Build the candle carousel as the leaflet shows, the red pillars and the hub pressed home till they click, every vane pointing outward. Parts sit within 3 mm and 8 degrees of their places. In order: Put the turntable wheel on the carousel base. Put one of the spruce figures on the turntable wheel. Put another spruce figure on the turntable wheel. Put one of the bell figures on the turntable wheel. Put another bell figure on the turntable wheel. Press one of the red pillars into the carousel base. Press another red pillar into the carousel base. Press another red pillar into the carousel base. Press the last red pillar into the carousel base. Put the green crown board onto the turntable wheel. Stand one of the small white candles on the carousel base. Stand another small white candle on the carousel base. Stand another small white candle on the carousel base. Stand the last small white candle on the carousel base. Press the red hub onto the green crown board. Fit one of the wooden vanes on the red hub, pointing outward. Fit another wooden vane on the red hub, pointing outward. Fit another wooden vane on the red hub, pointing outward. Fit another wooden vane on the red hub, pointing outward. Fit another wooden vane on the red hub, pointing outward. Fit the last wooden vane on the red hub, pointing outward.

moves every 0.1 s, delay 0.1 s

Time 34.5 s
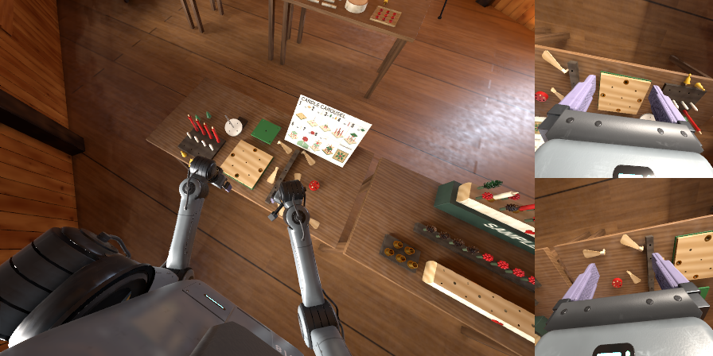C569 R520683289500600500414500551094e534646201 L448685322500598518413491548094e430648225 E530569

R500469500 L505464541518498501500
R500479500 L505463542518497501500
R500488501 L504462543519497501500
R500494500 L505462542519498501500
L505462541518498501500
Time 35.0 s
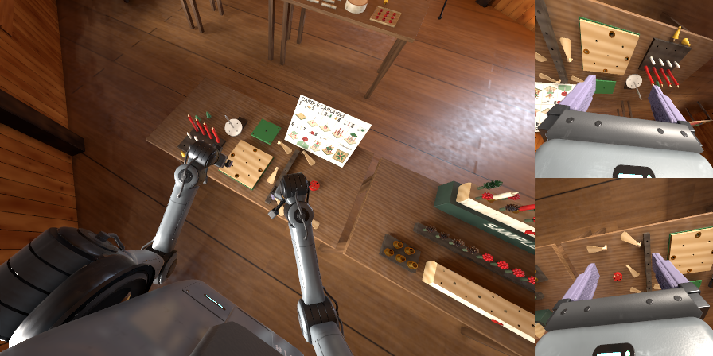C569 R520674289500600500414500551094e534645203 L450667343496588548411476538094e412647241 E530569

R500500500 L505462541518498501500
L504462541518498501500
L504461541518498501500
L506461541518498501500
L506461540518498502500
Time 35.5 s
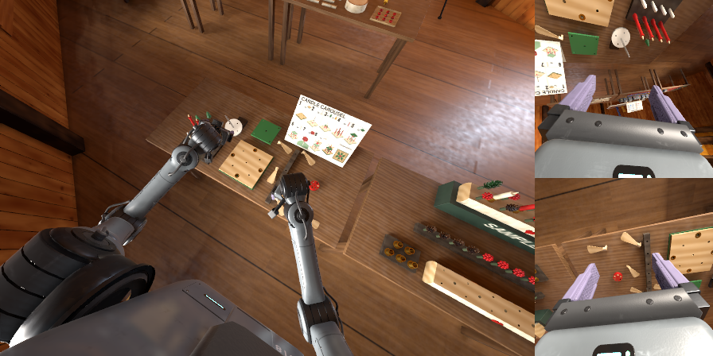C569 R520674289500600500414500551094e534645203 L453645366492567574410463523094e388630271 E530569

L505461540518498502500
L502467539517498502500
L500477536514498502500
L499484534512499502500e503460532
L499492532511499502500e509471526
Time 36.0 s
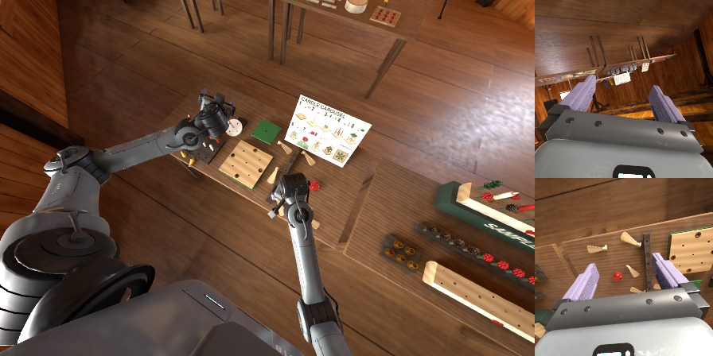C569 R520674289500600500414500551094e534645203 L454629389486539591411454506094e382600298 E530569

L497498530510499502500e512480521
L496501522507499502500e510491512
L498502511503500501500
L500503504
hold
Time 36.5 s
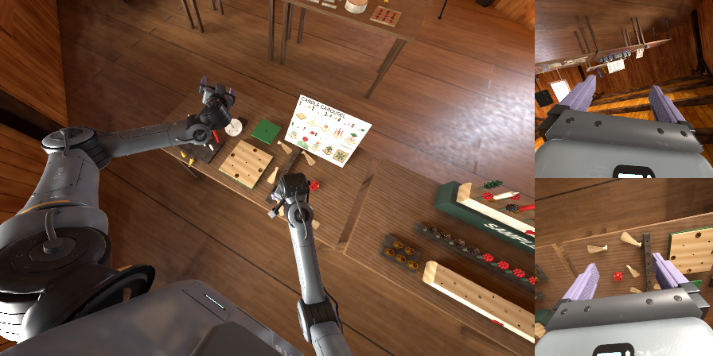C569 R520674289500600500414500551094e534645203 L453629397484531594412452501094e386595304 E530569

hold
L500500500
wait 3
Re508499502
Re512499503
hold
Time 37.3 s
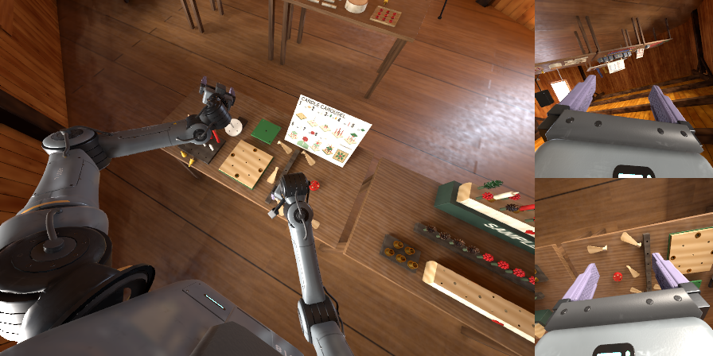C569 R520674289500600500414500551094e537645204 L453629397484531594412452501094e386595304 E530569

Re505499502
hold
hold
hold
hold
B503505497
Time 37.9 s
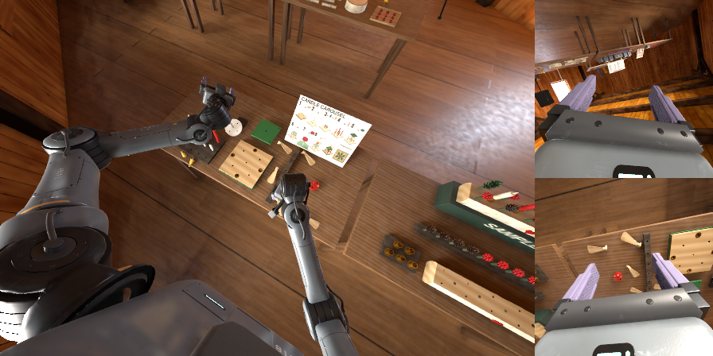C569 R520674289500600500414500551094e538645204 L453629397484531594412452501094e386595304 E530569

B510514490
B517524483
B524533477
B529541472
B534546468
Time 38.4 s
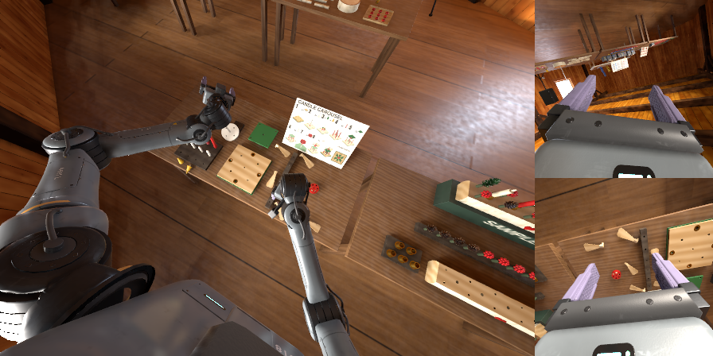C569 R520674289500600500414500551094e537645207 L453629397484531594412452501094e386595308 E530569

B536549465
B537550464
B536549465
B534546468
B529540472
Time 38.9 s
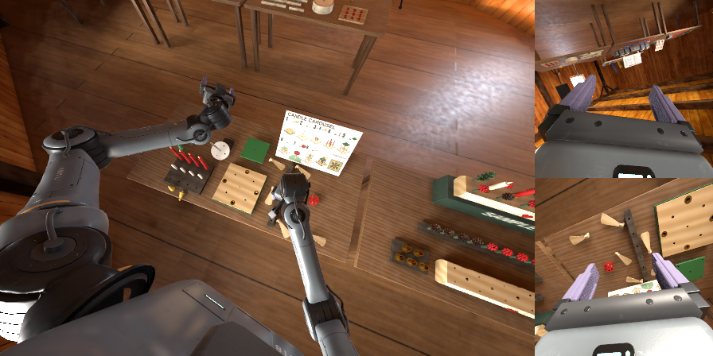C569 R520674289500600500414500551094e537645206 L453629397484531594412452501094e386595308 E530569

B524533477
B517524483
B510514490
hold
hold
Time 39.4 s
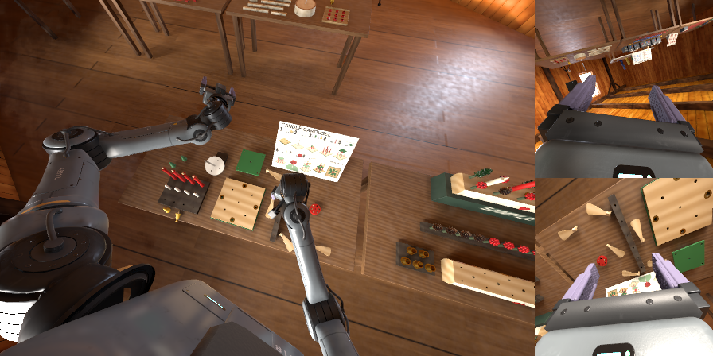C569 R520674289500600500414500551094e538645204 L453629398484531594412452501094e386595304 E530569

hold
hold
hold
hold
hold
R500502500 L500502500
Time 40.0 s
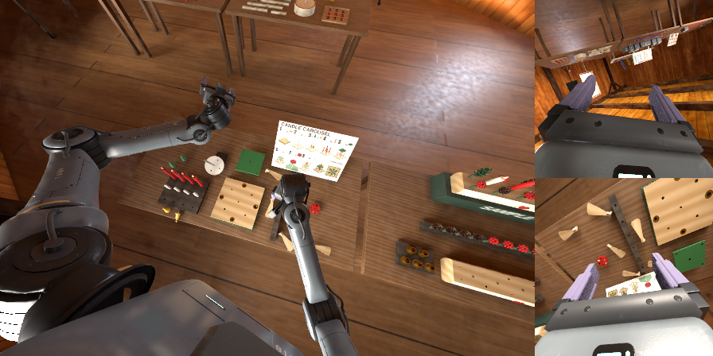C569 R520674289500600500414500551094e538645204 L453629397484531594412452501094e386595304 E530569

R500506500e500506500 L500506500e500506500
R500511500e500512500 L500511500e500512500
R500515500e500517501 L500516500e500517500
R500519500e500519500 L500520500e500519500
R500524500e500521499 L500524500e501521500
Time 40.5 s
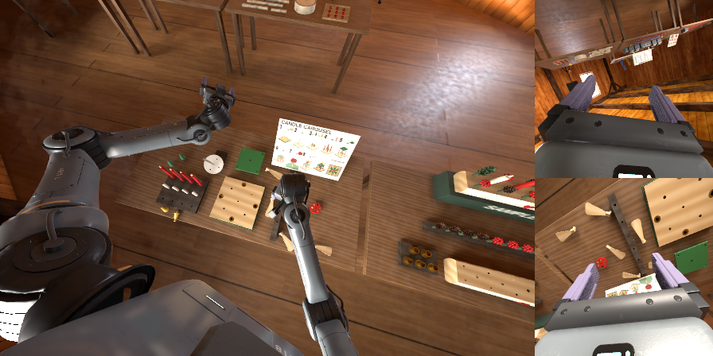C569 R520675289500600500414500551094e538645204 L453630397484531594412452501094e386595304 E530569

R500526500e500521499 L500525500e501521500
R500524500e500521499 L500523500e501521500
R500521500e500520499 L500520500e500521500
R500518500e500520500 L500519500e500520500
R500519500e500520500 L500519500e500520500
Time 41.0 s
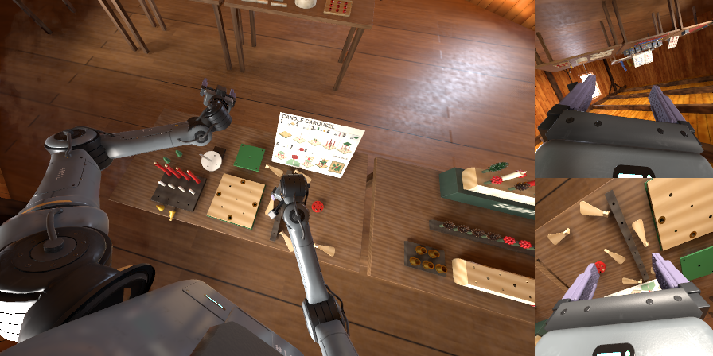C569 R520676289500600500414500551094e538645204 L453631397484531594412452501094e386595304 E530569

R500518500e500520500 L500519500e500519500
R500520500e500520500 L500520500e500520500
R500521500e500520500 L500521500e500520500
R500520500e500520500 L500520500e500520500
R500519500e500520500 L500519500e500520500
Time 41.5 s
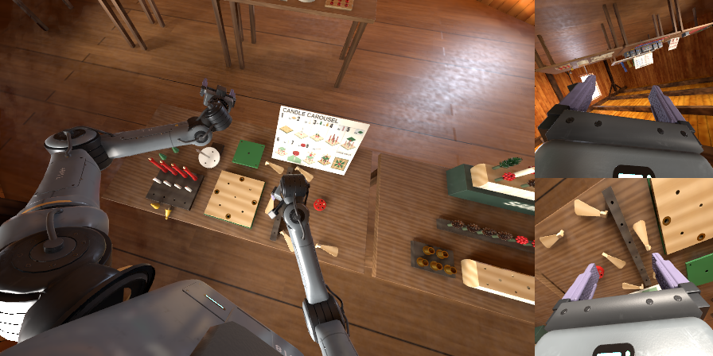C569 R520676289500600500414500551094e538645204 L453631397484531594412452501094e386595304 E530569

R500518500e500520500 L500519500e500520500
R500519500e500520500 L500519500e500520500
R500521500e500520500 L500520500e500520500
R500520500e500520500 L500520500e500520500
R500520500e500520500 L500520500e500520500
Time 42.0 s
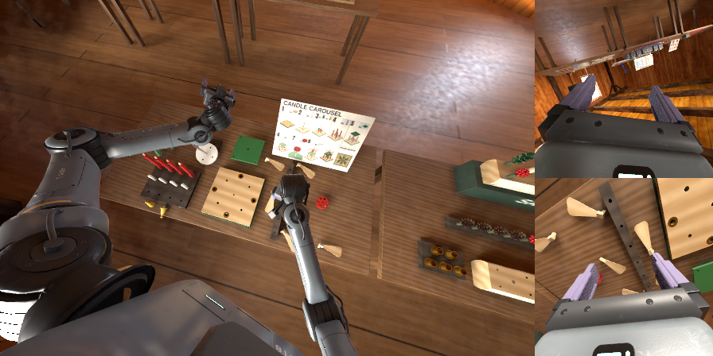C569 R520676289500600500414500551094e538645204 L453631397484531594412452501094e386595304 E530569

R500520500e500520500 L500520500e500520500
R500519500e500520500 L500519500e500519500
R500518500e500520500 L500518500e500519500
R500516500e501520501 L500516500e499519500
R500512500e501517502 L500512500e499517500
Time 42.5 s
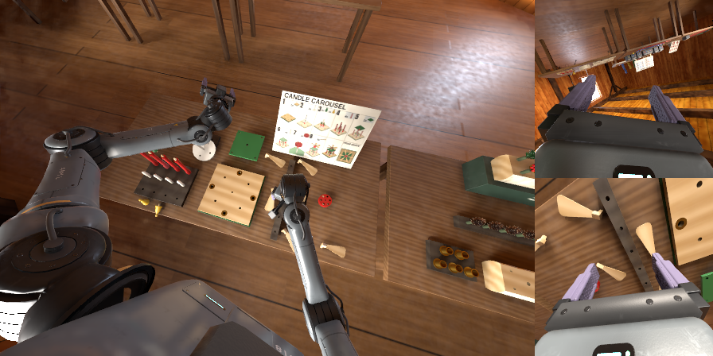C569 R520675289500600500414500551094e538645204 L453630397484531594412452501094e386595304 E530569

R500507500e500510501 L500506500e499510500
hold
L500501500
hold
hold
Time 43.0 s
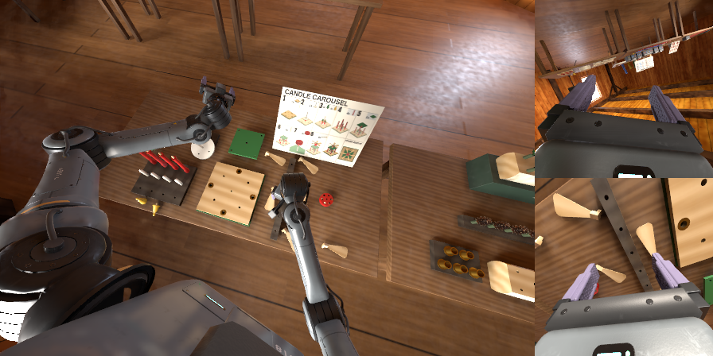C569 R520674289500600500414500551094e538645204 L453629397484531594412452501094e386595304 E530569

hold
R511497499503503500500 L495502494497503500460
R522493498506506500500 L489505487494505499460
R530490496508508499500 L484507481491507499460e469493476
R537488495509509499500 L482507478490509499500
R543485496511510499500 L478507476489511500460
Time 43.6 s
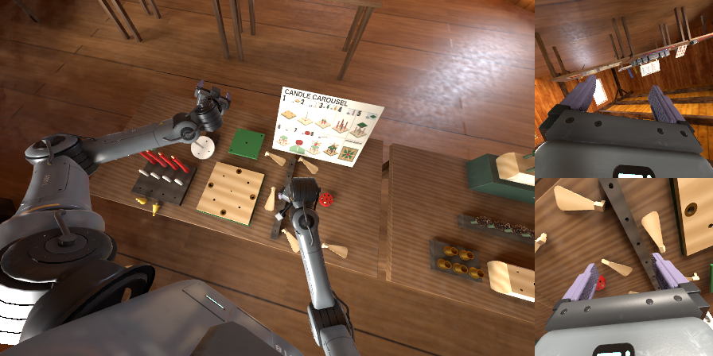C569 R530671288501600510419495559094e544647198 L448631391492540591412454513078e373592295 E530569

R548484495512512498500 L475510472486512500469
R551483494513513497500 L474510469485512501500
R553482495513513496500 L474510468485512502500
R554482494512513495500 L473510468484513502500e492418489
R554482494512513495500 L472510467484513503500
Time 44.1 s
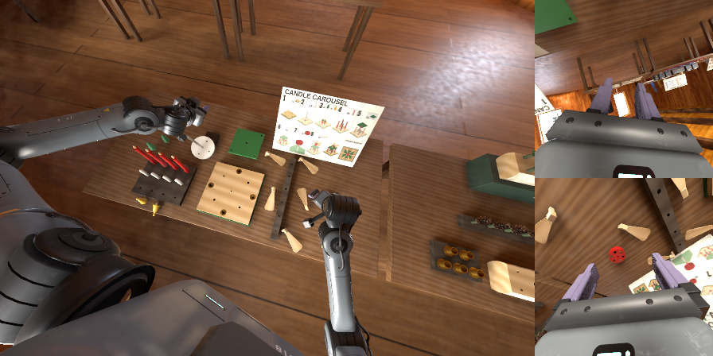C569 R558661285511594531434483573094e555648185 L434636375511562578420459543040e362557287 E530569

R554482494512513494500 L471509467485512504500
R554481493512513493500 L471510467485513504500
R555480493512514493500 L471509468486513504500
R555481493512514493500 L471509468487512505500
R555481492511513492500 L476512473488511505500
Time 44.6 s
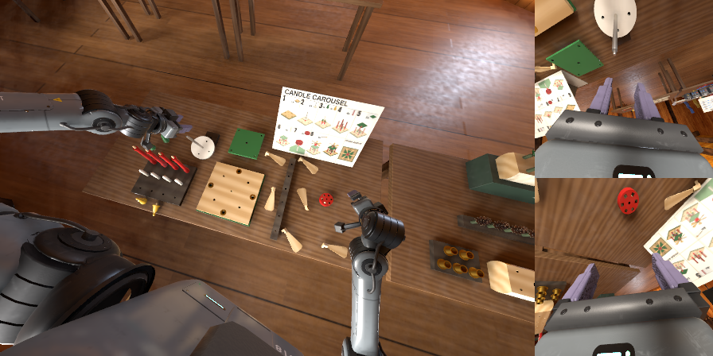C569 R588650281531583547452472583094e563646175 L418641357521581554437469571040e365531279 E530569

R555481492510513491500 L484517481490509505500
R555480492510513490500 L492518490494506504500
R556480491510513490500 L497513496497503502500
R555481490509513490500 L499508499
R554480491509513489500
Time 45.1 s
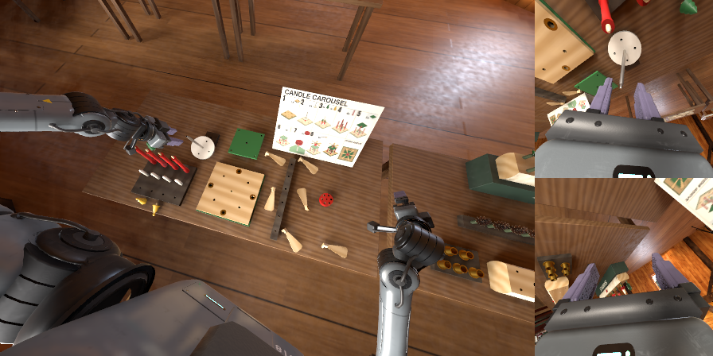C569 R618640276556566550467462587094e577640167 L412649350521589541448475582040e365532281 E530569

R555479491509513489500
R555480490508513489500
R554483492507513488500
R556487495506513488500
R552493499505512489500e521483515
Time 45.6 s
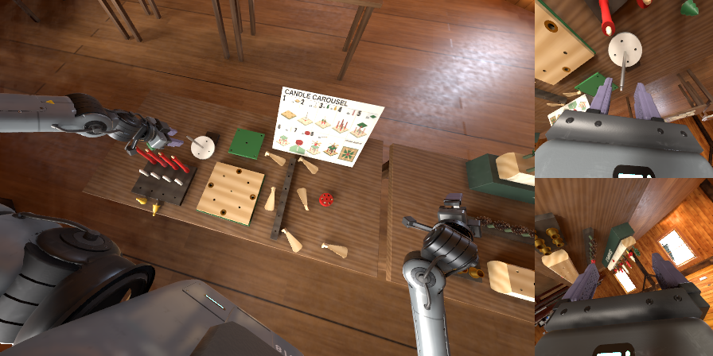C569 R649629271580543541480455587094e595627166 L412649350521589541448475581040e365532281 E530569

R540500503504510491500
R527503504503507493500
R515504504
R507503503
hold
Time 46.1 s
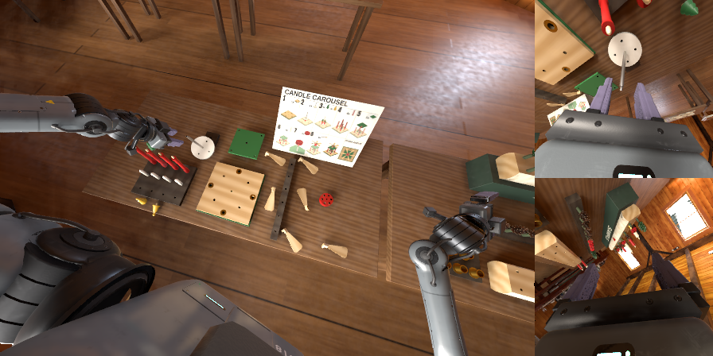C569 R666629272590531532485452587094e598624172 L412649350521589541448475581040e365532281 E530569

hold
hold
hold
hold
L506506506500502500500
L513513512501504500500
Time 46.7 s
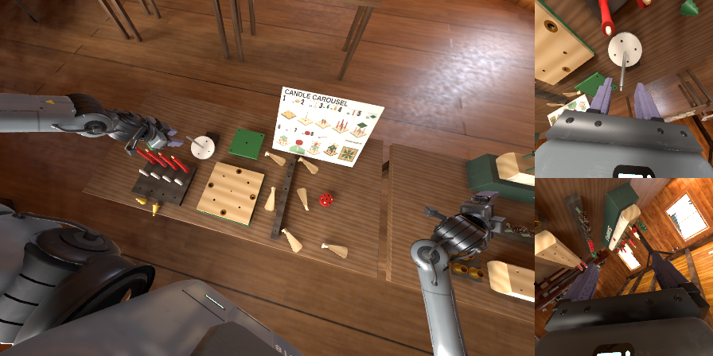C569 R666629272589531532485452587094e598625172 L412649350521589541448475582040e365534282 E530569

L514520514501504500500
L511525514501503500500
L509526513
L507524511
L504517508
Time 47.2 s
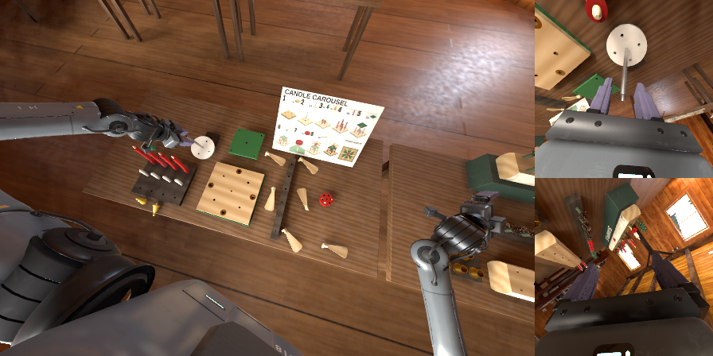C569 R666629272589531532485452587094e598625172 L419662358523588541452474584040e363553287 E530569

L502510504
hold
hold
hold
hold
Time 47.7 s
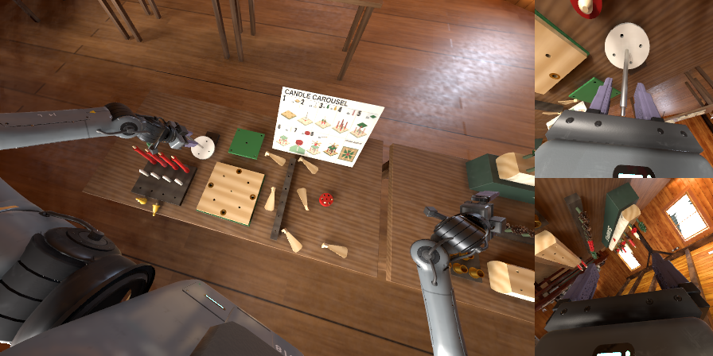C569 R666629272589531532485452587094e598625172 L420666359523588541452474584040e362557288 E530569

hold
L500500500500500500460
hold
hold
hold
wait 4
